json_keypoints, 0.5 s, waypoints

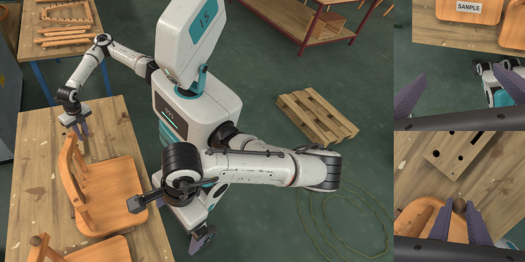R 387 -382 174, 1 -1 -100, -96 -27 -1, 25. L 355 335 519, 0 0 -100, 0 -100 0, 128. Base. Camera 498 508 1111, -47 -48 -74, -78 62 9
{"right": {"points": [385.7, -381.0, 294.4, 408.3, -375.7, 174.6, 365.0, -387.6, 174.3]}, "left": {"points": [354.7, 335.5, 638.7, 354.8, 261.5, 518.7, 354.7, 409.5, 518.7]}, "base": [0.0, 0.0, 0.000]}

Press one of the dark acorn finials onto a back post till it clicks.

{"right": {"points": [398.8, -364.9, 451.8, 408.3, -366.6, 331.8, 387.7, -364.4, 331.9]}, "left": {"points": [354.8, 335.5, 638.7, 354.9, 261.5, 518.7, 354.8, 409.5, 518.7]}}
